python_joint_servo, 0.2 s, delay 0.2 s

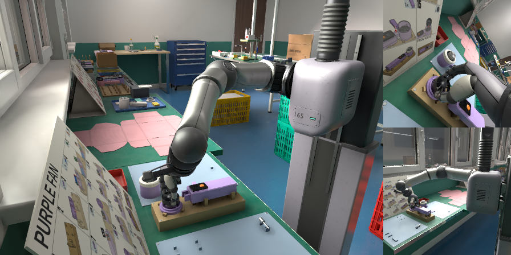R joints 100 2 52 50 104 101 -33, 566 -87 62, 0 0 -100, -29 -96 0, 37, tips 12 14 104, 20 63 105, 6 64 105, -8 36 47. Torso joints 663. Base. Camera 878 379 448, -59 -73 -35, -78 63 1
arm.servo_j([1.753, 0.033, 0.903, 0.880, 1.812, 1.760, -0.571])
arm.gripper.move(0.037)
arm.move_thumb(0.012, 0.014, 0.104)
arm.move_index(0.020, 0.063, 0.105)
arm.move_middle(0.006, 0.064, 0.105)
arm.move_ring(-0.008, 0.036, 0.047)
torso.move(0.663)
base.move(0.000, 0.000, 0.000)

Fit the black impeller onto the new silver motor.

arm.servo_j([1.763, 0.037, 0.906, 0.888, 1.814, 1.766, -0.571])
arm.gripper.move(0.044)
arm.move_thumb(0.012, 0.010, 0.104)
arm.move_index(0.020, 0.067, 0.105)
arm.move_middle(0.006, 0.068, 0.105)
